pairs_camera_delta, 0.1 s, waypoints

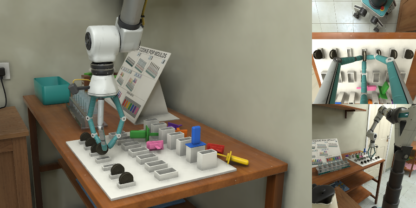R -142 116 1031, 0 97 25, 5 -25 97, 10, tips 0 -9 199, 11 7 199, -10 6 199. Base. Camera 419, 0 -97 -25

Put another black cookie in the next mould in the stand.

position x=-24 y=-77 z=+54 rotation rx=+0.1 ry=+23.0 rz=+5.9 grip=-10 thumb thumb_x=+0 thumb_y=+8 thumb_z=-3 index index_x=-9 index_y=-6 index_z=-4 middle middle_x=+9 middle_y=-6 middle_z=-4 | base forward=+0 left=+0 turn_left=+0.0
